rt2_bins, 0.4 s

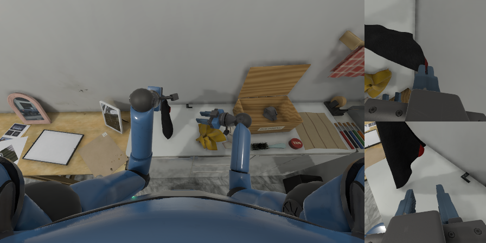R 527 -101 194, 43 75 -50, 88 -48 3, 40. L 542 100 334, 68 -12 -72, 71 -9 69, 3. Base. Head 0 58. Camera 99 0 832, 53 0 -85, 0 -100 0

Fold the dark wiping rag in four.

0 128 128 128 128 128 128 146 128 128 128 128 128 128 243 128 128 128 128 128
